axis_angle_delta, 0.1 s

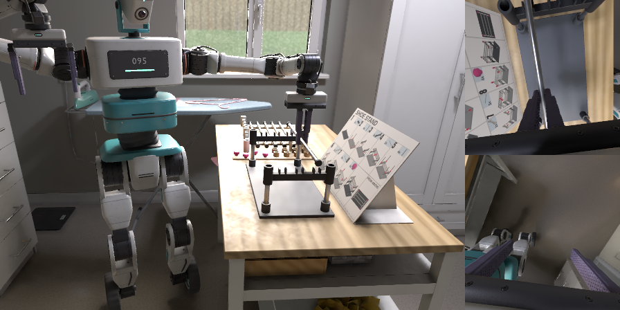R 261 -279 365, 0 0 -100, 0 -100 0, 128. L 463 484 182, -1 1 -100, -32 -95 0, 12. Base. Camera 1383 -156 553, -86 36 -36, 38 93 2

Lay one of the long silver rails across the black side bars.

right position: 0.0 0.0 0.0
left position: 0.3 -0.1 -0.2; rotation: 0.00 -1.00 -0.09 0.3; gripper: 0.0
base: 0.0 0.0 0.0
